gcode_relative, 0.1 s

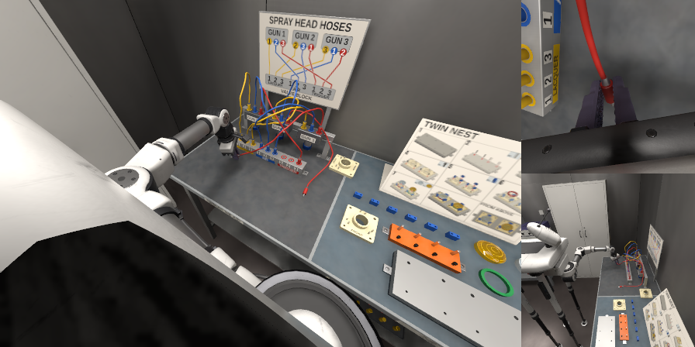R 671 446 66, 26 -4 -97, -88 -42 -22, 13. Base. Camera 236 42 596, 56 36 -75, 53 -85 0

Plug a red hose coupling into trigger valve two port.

G91 G1 X-0.3 Y-12.3 Z2.1 A-2.2 B-2.3 C2.3 S0.5
